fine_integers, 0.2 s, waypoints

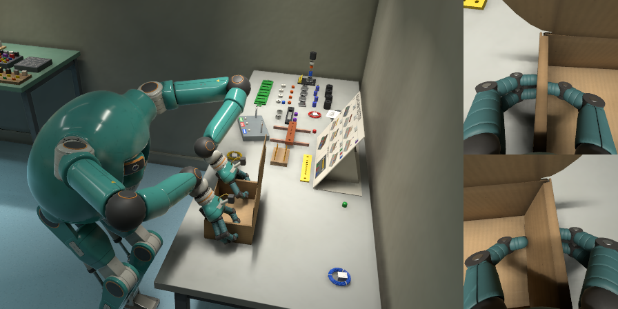R 552 -106 22, 64 4 -77, 11 -99 3, 35, tips 0 -27 130, 12 24 131, -12 26 131. L 525 106 21, 67 12 -73, 18 -98 0, 4, tips 0 11 128, 12 -10 129, -12 -10 129. Base. Camera 844 -1061 943, -27 80 -53, 94 34 3
55158,-10623,2160,-29416,-1817,-10715,3504,0,-2741,12952,1151,2374,13090,-1152,2572,13109,52523,10562,2061,-28520,-2570,-11148,440,0,1116,12785,1151,-1028,12926,-1152,-1039,12853,0,0,0

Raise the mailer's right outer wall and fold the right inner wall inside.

55461,-10753,2003,-29458,-1798,-10640,2854,0,-2142,12699,1151,2062,12880,-1151,2071,12905,52500,10779,864,-28284,-2457,-11385,0,0,17,12125,1152,-7,12439,-1152,-86,12441,-9,15,0
